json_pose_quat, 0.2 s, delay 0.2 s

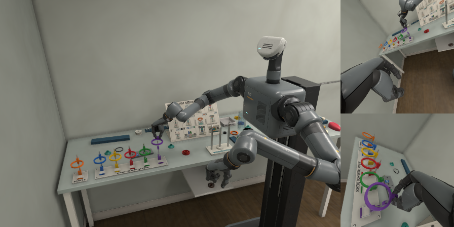R 585 -323 1012, 5 2 -100, 76 -65 2, 0, tips 17 35 123, 24 57 125, 6 45 63, -14 43 57. L 470 300 1108, 0 0 -100, -59 81 0, 13, tips 17 -26 123, 25 -67 125, 6 -44 75, -13 -41 67. Base. Camera 825 1024 1754, -22 -89 -40, -97 25 -4
{"right": {"position": [0.585, -0.323, 1.012], "rotation": [0.001, 0.909, 0.415, 0.027], "gripper": 0.000, "thumb": [0.017, 0.035, 0.123], "index": [0.024, 0.057, 0.125], "middle": [0.006, 0.045, 0.063], "ring": [-0.014, 0.043, 0.057]}, "left": {"position": [0.470, 0.300, 1.108], "rotation": [0.001, 0.308, -0.951, -0.002], "gripper": 0.013, "thumb": [0.017, -0.026, 0.123], "index": [0.025, -0.067, 0.125], "middle": [0.006, -0.044, 0.075], "ring": [-0.013, -0.041, 0.067]}, "base": [0.000, 0.000, 0.000]}

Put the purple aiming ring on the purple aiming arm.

{"right": {"position": [0.588, -0.323, 1.012], "rotation": [0.002, 0.917, 0.398, 0.028], "thumb": [0.026, 0.063, 0.110], "index": [0.022, 0.029, 0.110], "ring": [-0.013, 0.043, 0.057]}, "left": {"position": [0.470, 0.299, 1.108], "index": [0.026, -0.067, 0.125], "middle": [0.006, -0.044, 0.074], "ring": [-0.013, -0.040, 0.066]}}
